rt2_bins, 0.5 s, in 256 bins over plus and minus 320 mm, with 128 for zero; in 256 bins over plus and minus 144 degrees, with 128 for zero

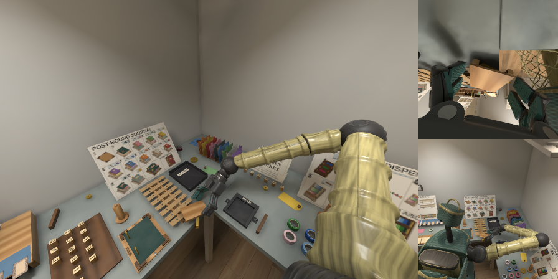R 510 -210 40, -11 75 -66, -99 -3 14, 95. Base. Head -29 30. Camera 129 -45 634, 76 -42 -50, -49 -87 0

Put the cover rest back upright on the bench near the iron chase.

0 128 128 128 128 128 128 96 128 128 128 128 128
